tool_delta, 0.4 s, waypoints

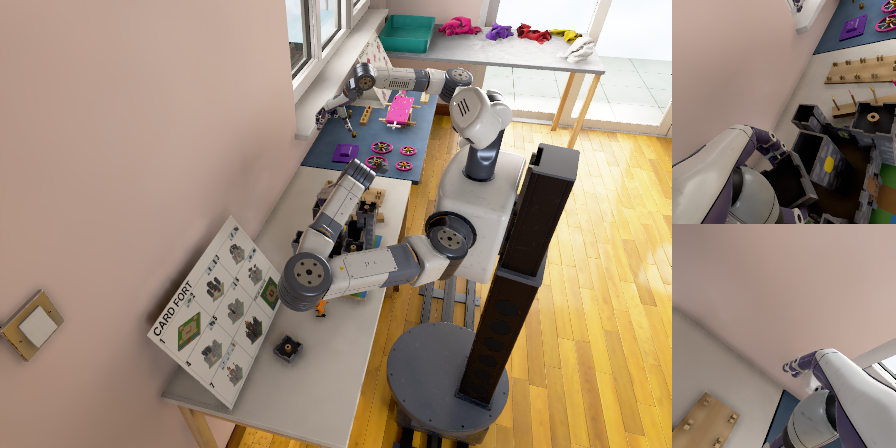R -22 788 1453, 0 100 0, -97 0 23, 96, tips 15 -13 123, 24 104 125, 6 106 125, -10 40 66, -21 39 60. L -9 809 977, 1 100 0, 60 0 -80, 55, tips 15 -12 125, 24 -81 125, 6 -81 125, -10 -42 57, -22 -41 51. Base. Camera 1060, -1 65 76, 100 2 0

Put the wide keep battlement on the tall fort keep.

R500500500500500500500t500500500i500502499m500500500r500500499l500500500 L533453493501500434485t501491500i499504499m501505499r500500500l501501501 B500500500
